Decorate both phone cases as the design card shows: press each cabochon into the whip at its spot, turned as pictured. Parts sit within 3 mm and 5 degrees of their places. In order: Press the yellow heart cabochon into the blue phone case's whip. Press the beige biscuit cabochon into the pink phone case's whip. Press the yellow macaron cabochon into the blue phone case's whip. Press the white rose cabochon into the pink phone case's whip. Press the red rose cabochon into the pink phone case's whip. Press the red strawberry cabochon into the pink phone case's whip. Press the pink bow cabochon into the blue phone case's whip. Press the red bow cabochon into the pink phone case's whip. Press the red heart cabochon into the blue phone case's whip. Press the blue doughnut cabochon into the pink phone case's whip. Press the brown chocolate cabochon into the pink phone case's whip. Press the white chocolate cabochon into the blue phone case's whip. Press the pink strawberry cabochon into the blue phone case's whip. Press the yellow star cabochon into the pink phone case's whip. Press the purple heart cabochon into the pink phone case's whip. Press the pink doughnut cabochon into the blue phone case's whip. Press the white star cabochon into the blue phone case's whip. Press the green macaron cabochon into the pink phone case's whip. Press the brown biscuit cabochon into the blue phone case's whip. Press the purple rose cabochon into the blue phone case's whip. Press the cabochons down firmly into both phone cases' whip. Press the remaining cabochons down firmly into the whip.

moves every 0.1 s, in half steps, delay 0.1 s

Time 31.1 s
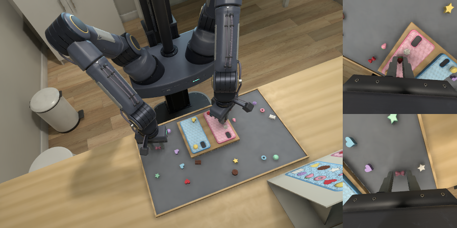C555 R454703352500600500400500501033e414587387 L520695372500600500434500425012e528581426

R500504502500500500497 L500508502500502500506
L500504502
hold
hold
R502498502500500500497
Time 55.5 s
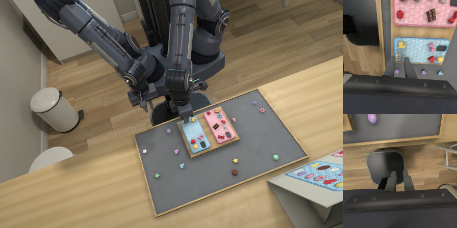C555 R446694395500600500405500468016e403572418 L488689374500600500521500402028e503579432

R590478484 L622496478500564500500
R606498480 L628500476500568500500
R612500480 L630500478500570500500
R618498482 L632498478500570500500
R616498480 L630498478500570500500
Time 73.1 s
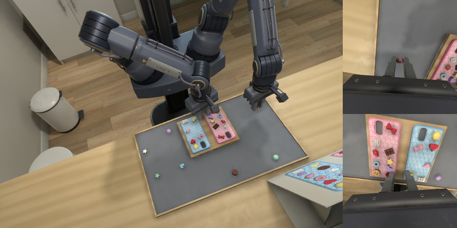C555 R497688373500600500418500443026e432587387 L549691381500600500410500455018e545578437

R388500454500460500500e406498502 L378478456500494500500
R390500454500462500500 L380492458500492500500
R390504456500460500500 L382500458500492500500
R390512456500460500500 L382500456500494500500
R388526454500460502500 L378500456500494500500
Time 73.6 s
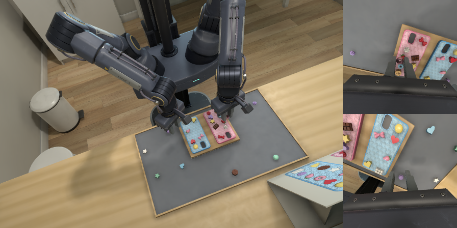C555 R468689361501600501444501417026e410586390 L517688369500600501413501450018e529580428

R390538454500460502500 L380500458500494500500
R400542458500462500500 L390504462498494500500
R412536464498466500500e452522496 L404508466498494502500
R436526476498476502500 L432512476
R460516484498484502500 L458512484500498502500
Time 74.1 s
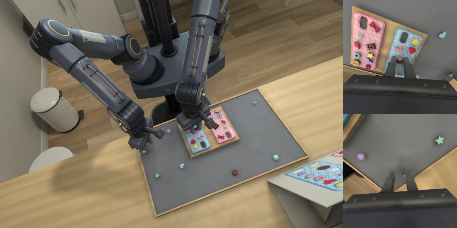C555 R443699350500600501472501404026e397591390 L490690359500600501416501446018e513587419

R484506494 L482508494
R494502498
R500498502500500500500 L500498502498500500500
hold
hold
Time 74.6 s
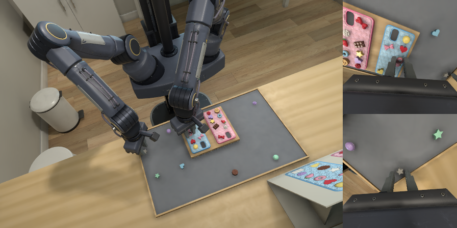C555 R440700349500600500475500403026e395591390 L487691358500600500416500445018e511588418

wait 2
L504498504
hold
L504500502
L502500502
hold
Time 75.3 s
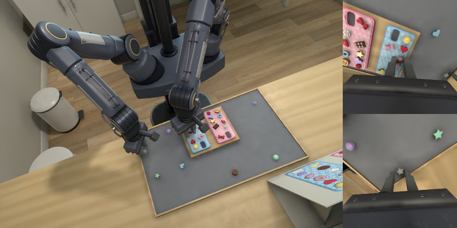C555 R440700349500600500475500403026e395591390 L488692358500600500416500445018e512588418

hold
R502506502 L502506502
R502514502 L502514502
R502518502 L502520502
R502514502 L500518504
R502508502 L500514504
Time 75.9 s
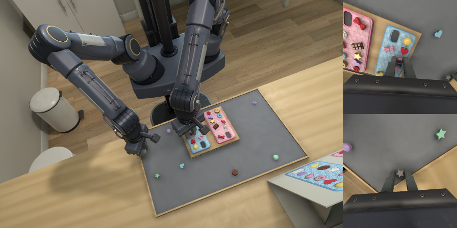C555 R440704349500600500475500403026e396593388 L488695358500600500416500445018e511589416

R502504502500500500497 L502508502500500500506
hold
hold
hold
R500498502500500500497
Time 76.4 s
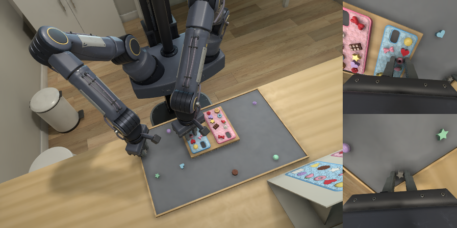C555 R441704349500600501475501403023e396593387 L488696358500600501416500445024e511590416

hold
R500498502498500500497
L500498502
R502496502 L500496502
R502486502 L500486502
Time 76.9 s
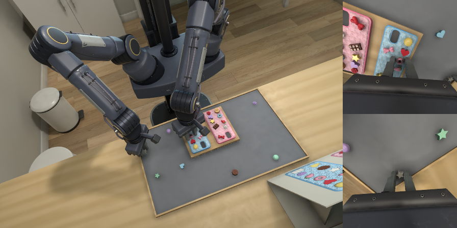C555 R440704349500600500475500403019e396593387 L488696358500600501416501445024e511590416

R502474504 L502476502
R504464504500502500500 L506466502
R512460504500506500500 L516462498500500500503
R530458508500514500500 L540470490
R550454514500524500500 L568482480
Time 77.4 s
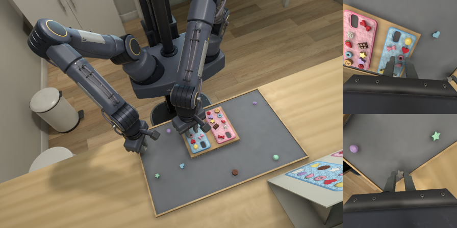C555 R443696350500600500470500405019e397589391 L492689357500600500416500445024e514587419

R572460520500536502500 L596492472
R586468524500544500500 L616496466
R590484526500546500500e546500480 L622500464
R590494526500546500500 L622500464
R590498526500546500500 L622506464
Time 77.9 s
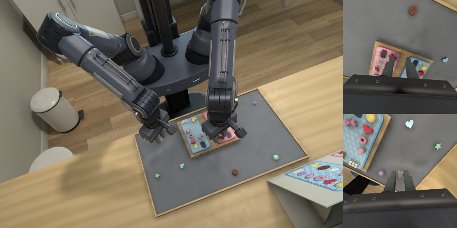C555 R465689355500600500437500422019e409587389 L521688348500600501416500445027e528590415

R588498524500546498500 L620512464
R588498524500546498500 L620526464
R590500526500546500500 L620538464
R582502524500544500500 L610542468
R572502520500538500500 L596536472
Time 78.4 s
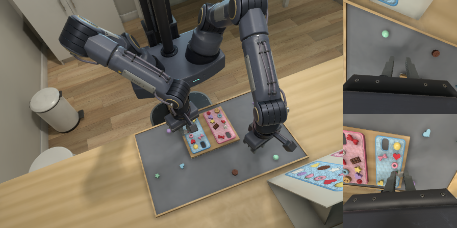C555 R488689361500600500411500455019e427588385 L552696338500600501416500445027e543603407

R550506516500528498500 L570526480
R532512512500518498500 L546516488
R514510506 L520506494
hold
L498500502
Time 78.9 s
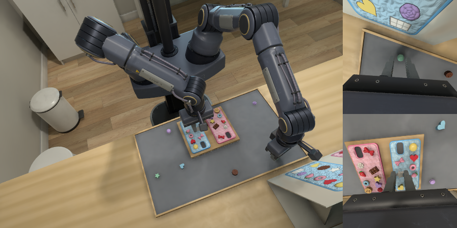C555 R496692363500600500405500468019e434589384 L563700334500600501416500445027e548610404

hold
R500500502
R500506502500502500500 L498506500
R498514504 L498514500
R498518504500502500500 L498516502
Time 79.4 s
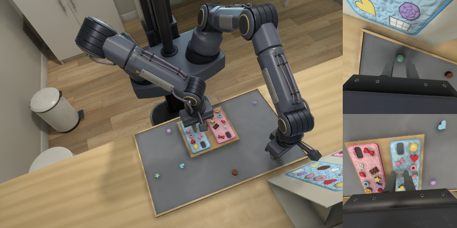C555 R496693363500600500405500469019e434590384 L563702334500600501416500445027e547611404

R498518502 L498512502
R500512502 L498508502
R500508502500500500505 L500506502500498500497
R498504502
Re498508492
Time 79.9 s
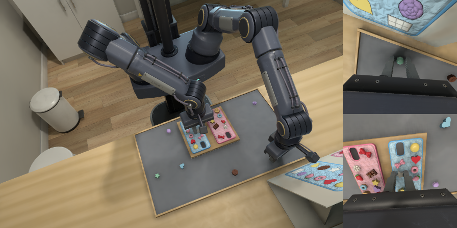C555 R496696363500600501405500469019e435591382 L563704334500600501417500444027e548612403

L498498502
L498498502498502500497
hold
L500498502500500500497
hold
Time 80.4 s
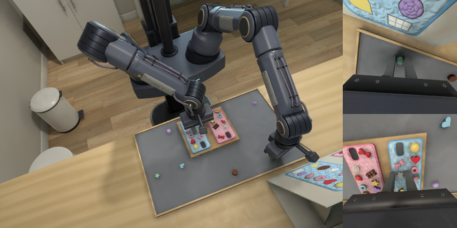C555 R496696363500600500405500469024e435592382 L563704334500600500417500445018e548611404

L500498502500500500497
L498498502
R500498502 L498496502
R500488502 L498486502
R500476500 L498474502
R500464496500498500500 L494464504
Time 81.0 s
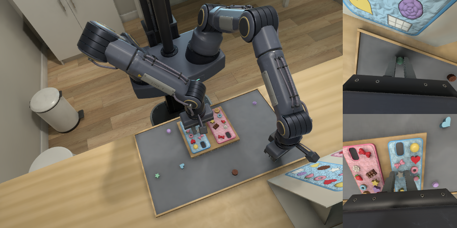C555 R496695363500600501405500469024e434591383 L563703334500600500417500445017e548610404

R500462488500492500505 L486460508
R500472462500474500500 L460456524
R498490434500458500500 L434456538
R500498404500440500500 L406460552
R500502384498428500500 L388468562
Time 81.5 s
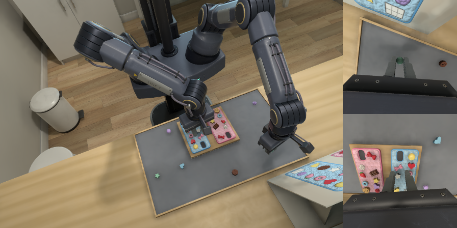C555 R496689353500600501414500449029e432595379 L553692340500600500417500445017e542597411

R502512378498424500500 L380482568
R502524380500426500500 L382494566
R502536386500428500500e524592450 L390500562
R500540402498436500500e526588458 L406502554
R500534430498454500500 L430508542
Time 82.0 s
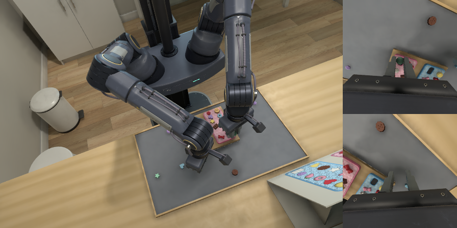C555 R496695322500600502464501407029e437616366 L523690356500600500417500445017e529585421

R502520456498470500500 L454510528
R502510478 L476508514
R502502494498496500500 L492502506
hold
hold
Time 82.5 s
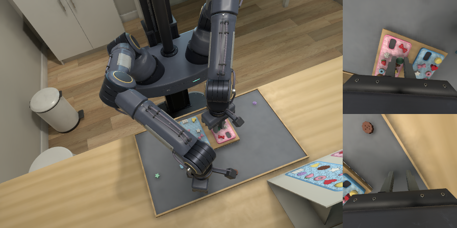C555 R497699313500600501482501402029e440622364 L514691361500600500417500445017e526584422

hold
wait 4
L498508502
L498516502
L498520502
L500518502
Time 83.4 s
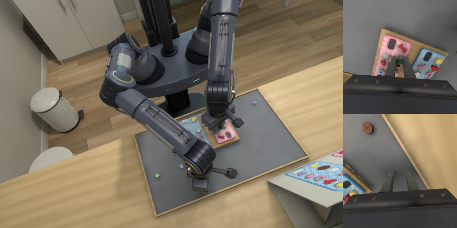C555 R497699313500600501482501402029e440622364 L514694361500600500417500445017e526585420

L500514502
L500508502500500500506
hold
L500500502
hold
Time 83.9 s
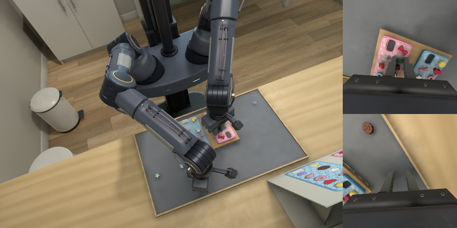C555 R497699313500600501482501402029e440622364 L514696361500600500417500445023e526586419

R500496502 L500498502
R506492504 L500488502
R514490506 L500476502
R524492510 L504464504500496500500
R532496514 L510462510500490500500
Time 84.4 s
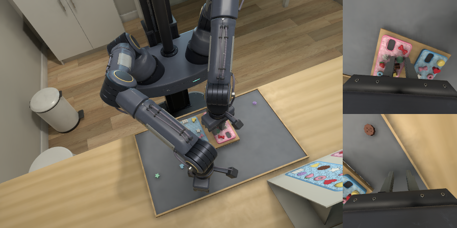C555 R498698313500600501482501402029e442621364 L514693361500600500417500445023e526584421

R538498516 L526474524500474500500
R540498516 L544488540500456500500
R542498516 L564496556500440500500
R544500518 L576498566500426500500
R542500518 L580502570500422500500
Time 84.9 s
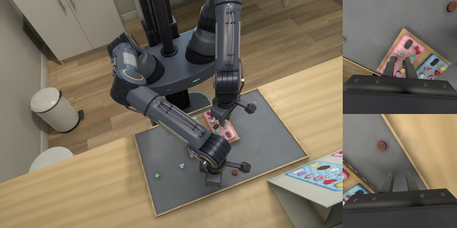C555 R509697317499600501482501402029e451623366 L525689370500600500442500418023e530578431

R542498516 L582508572500420500500
R542498516 L582522572500420498500
R542498516 L580536568500422498500
R538502516 L574540564500428500500
R532506512 L564534556500438500500
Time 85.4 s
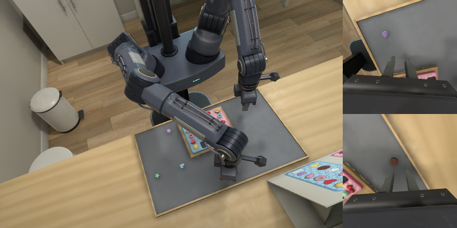C555 R520697321499600501482501402029e460627369 L547695388500600500511500401023e535575437

R524510510 L548526544500454500500
R516512508 L530518528500470500500
L514508514500486498500
hold
hold
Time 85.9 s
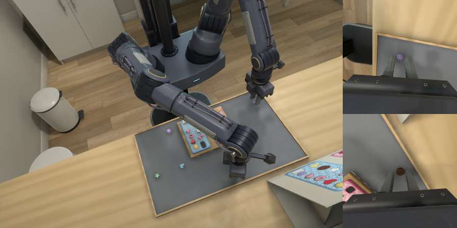C555 R525700323499600501482501402029e464629370 L556700396500600500541500409023e537576436

hold
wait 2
L496500500
R496498502
hold
hold
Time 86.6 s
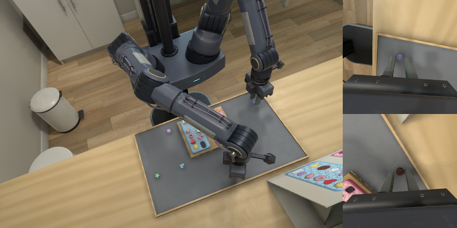C555 R525700322500600501482501402029e463629369 L556700396500600500541500409023e537576436

hold
R500508502
R500516502
R498518502
R496512500
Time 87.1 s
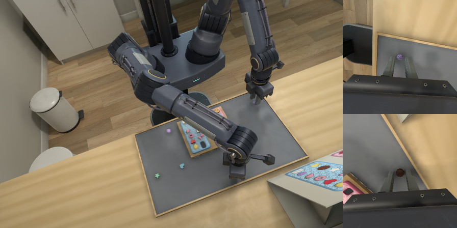C555 R525703322500600501482501402029e464630369 L556700396500600500541500409023e537576436

R498508502
R498504502498498500497
R498502502
hold
R500498502500500498497
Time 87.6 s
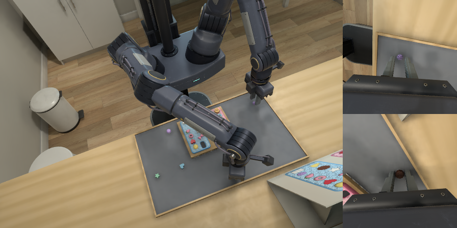C555 R525704322499600500483500402026e463631369 L556700396500600500541500409023e537576436

hold
R498498502500500500497
hold
R498498502500500500497
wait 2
R498496502
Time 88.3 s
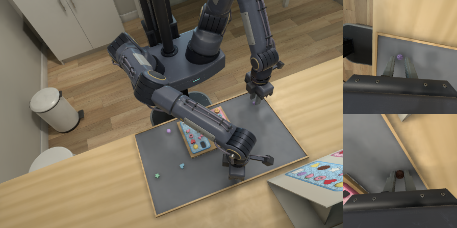C555 R525704322500600500483500402020e463630369 L556700396500600500541500409023e537576436

R498488502
R498476502
R496464506500504500500
R490460514500512500500
R474454538500532500500e454446498
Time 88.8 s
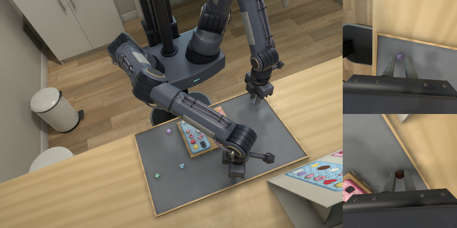C555 R524698323500600500479500402020e462626369 L556700396500600500541500409023e537576436

R454450566500554500500
R438458588500572500500
R430470602502584500500
R426486610502592500500
R420494616502598500500
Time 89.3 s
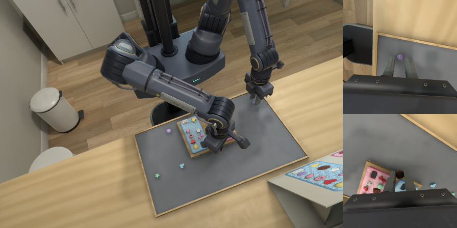C555 R509689345500600500424500435020e442601375 L556700396500600500541500409023e537576436

R422500612502594500500
R430502602502586500500e456438552
R448508578502566500500
R466512552500544500500
R482510528500524500500
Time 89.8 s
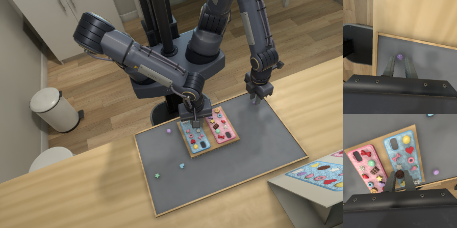C555 R494691368500600500400500495020e433586387 L556700396500600500541500409023e537576436

hold
R498500504
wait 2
R500498502
hold
R502498502
hold
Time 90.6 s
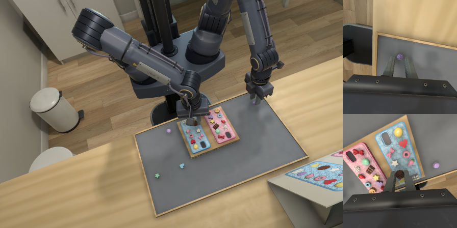C555 R493691369500600500400500499020e433586388 L556700396500600500541500409023e537576436

hold
hold
R498508500 L500506500500496500500
R498516502 L500514500500492500500
R500520502 L500516500
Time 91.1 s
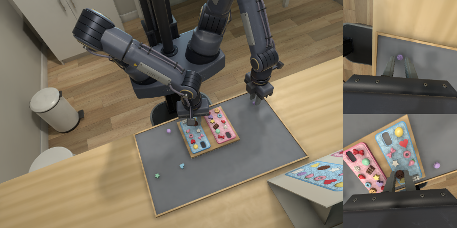C555 R493693369500600500400500499020e433587387 L556702396500600500543500410023e537577434

R500516502 L498514502
R498512502 L498508502
R498510502500500500504 L500504502500500500497
L500502502
hold
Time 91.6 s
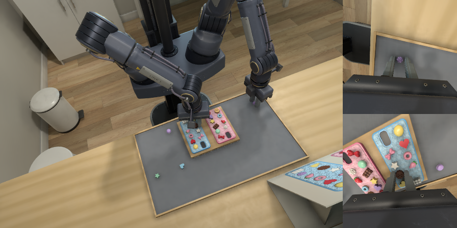C555 R493696369500600500400500499024e435588386 L556704396500600500544500410020e537578432

L498498502500500500497
hold
L500498500500500500497
hold
L498500502500500500497
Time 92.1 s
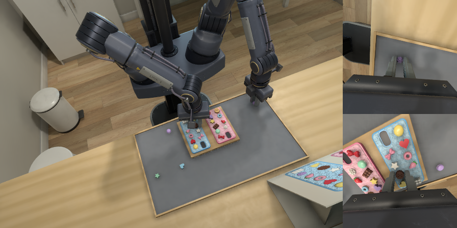C555 R493696369500600500400500499024e435588386 L556704396500600500544500410016e537579432

hold
L498498502
hold
R500488500 L500488500
R498474500 L498476502
R496464500 L494464500500502500500
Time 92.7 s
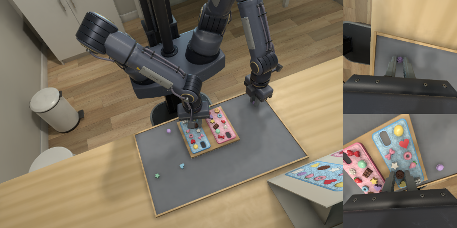C555 R493695369500600500400500499024e434587387 L556703396500600500544500410016e537577434

R490464498500498500534 L486460498500508500500
R478476486500496500500 L462456486500526500500
R462490476500492500500 L434454478500544500500
R446496464500488500500 L406458468500562500500
R436498460500486500500 L388464462500574500500
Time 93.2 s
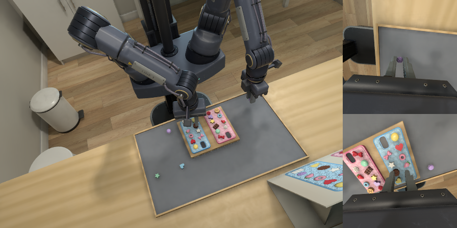C555 R488689365500600500400500495030e426585389 L546692392500600500522500402016e532573441

R432500458500486500500 L384480458500576500500
R432500458500486500500e452506496 L384492458500576500500
R432498454500484500500 L380500460500580500500
R432498456500484500500 L382500460500580502500
R434500458500486500500 L384500460500578502500
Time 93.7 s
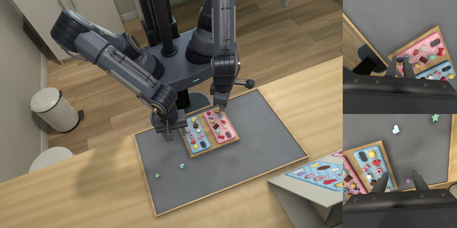C555 R470689353501600501402501481058e414586389 L515688381501600500453501412016e523575435

R434500458498486502500 L386500460500576502500
R438504460498488502500 L390504464500572500500
R446510466500488500500 L404508468498564500500
R462514476500492500500 L432512478498546502500
R474514486500494500500 L458512486500530502500
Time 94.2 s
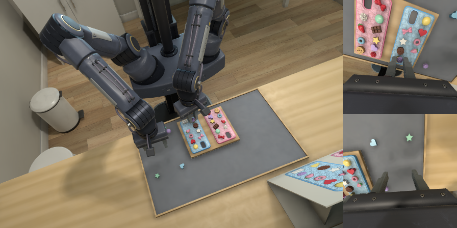C555 R454691343501600501405501470058e407588388 L487690371501600500409501457016e513582425

R488508494 L480508494500514502500
hold
hold
hold
hold
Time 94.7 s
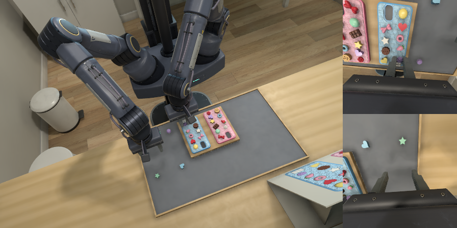C555 R451692341501600501405501468058e407589388 L483691370500600500406500466016e512583423

hold
L504500502
hold
hold
L502498504
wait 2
L500506502
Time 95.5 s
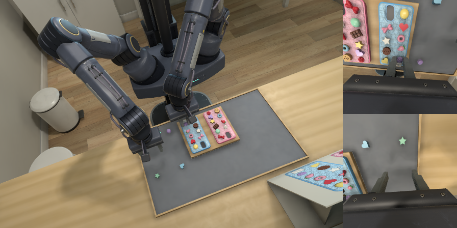C555 R451692341500600501405501468058e407589388 L484691370500600500406500466016e513583423

L500516504
L502520504
L502516502
L502512502
L502508504500502500506
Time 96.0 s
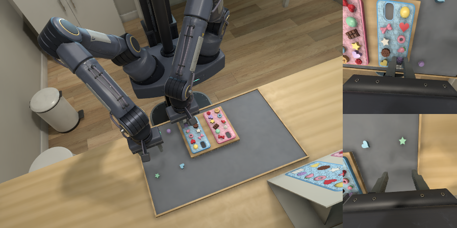C555 R451692341500600501405501468058e407589388 L483695370500600500406500466016e512585421

L502504502
L500500502
hold
hold
hold
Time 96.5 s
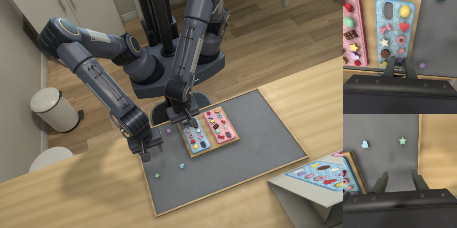C555 R451692341500600501405501468058e407589388 L484696370500600501406500467022e512585421

hold
L500488502
L502474502
L506464502
R504496504 L514464502500500500536
R516492508 L538474500
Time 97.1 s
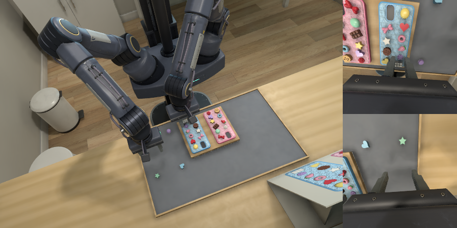C555 R452692342501600501405501468058e407588388 L485690370500600500406500467022e514582424

R536486514 L564490498
R562490522 L590498498
R584496528e540506482 L608498498
R598498534e550510478 L612498498500502500500
R604498538e560510480 L610500498
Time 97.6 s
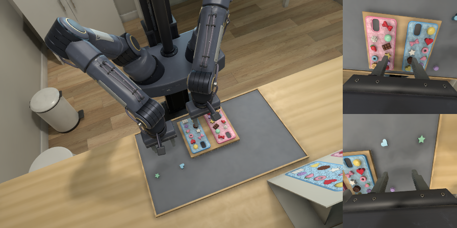C555 R469691347500600501405500468058e415589385 L508689369500600501405500467058e527580426

R598498536e562510482 L604504498
R590500532e558512484 L594510500
R564504524e544512488 L566514500
R542510516e532512490 L542514500
R520510508e518508492 L520514500
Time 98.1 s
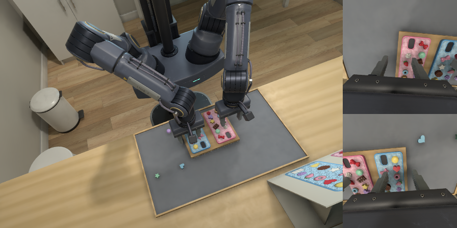C555 R489692354500600501405500468058e428591382 L529692368499600501405500468058e537582427

R506508504e508506494 L506512500
R498508502e504506494 L500512502
R498510502e502506494 L500510502
R498498502e500502498 L500496502
R500488502e498498504 L500484502
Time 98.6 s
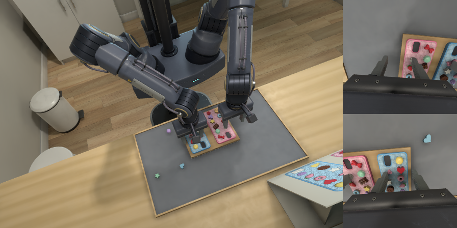C555 R490694354500600501405501468058e429592381 L530694368500600501405500468058e537583425

R500488502e498498504 L498484502
L498492502
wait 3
L500498502
hold
L498498502
hold
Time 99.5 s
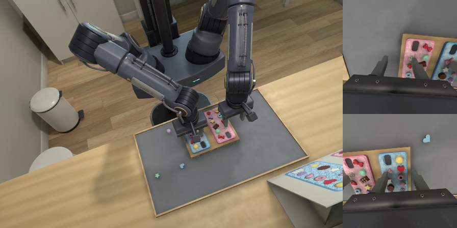C555 R490692354500600501405501468058e429592381 L530692368500600501405500468058e537582427

hold
hold
R492498526 L494498526
R488500546 L488500546
R490502538 L490502538
R496508516 L496508514
